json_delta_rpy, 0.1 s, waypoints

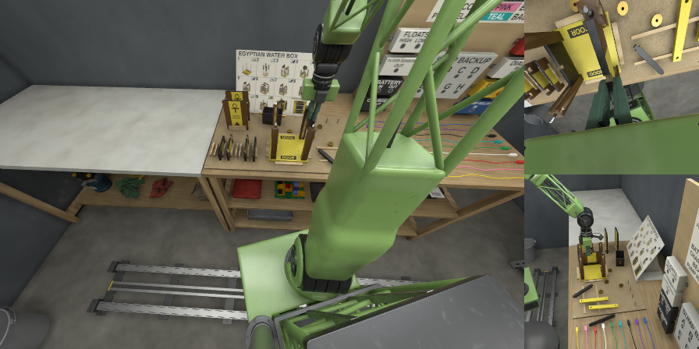R 516 -148 185, 0 0 -100, -31 -95 0, 8. Camera 11 177 599, 57 -15 -81, -25 -97 0

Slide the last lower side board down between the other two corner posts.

{"arm": {"position": {"x": 0.7, "y": -0.2, "z": -43.9}, "rotation": {"roll": 0.0, "pitch": -0.1, "yaw": 0.0}, "grip": 0.00}}
